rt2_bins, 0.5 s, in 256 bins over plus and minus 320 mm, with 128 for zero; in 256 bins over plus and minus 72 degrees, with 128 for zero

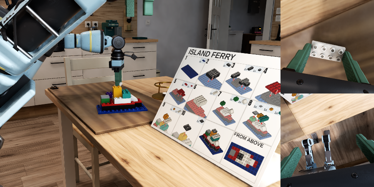R 419 -199 371, 0 0 -100, 0 -100 0, 110. L 578 532 44, 1 0 -100, -44 -90 0, 63. Base. Camera 190 -823 341, 34 91 -25, 94 -35 0

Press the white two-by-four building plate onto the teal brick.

0 128 128 128 128 128 128 0 118 77 144 128 129 139 136 128 128 128
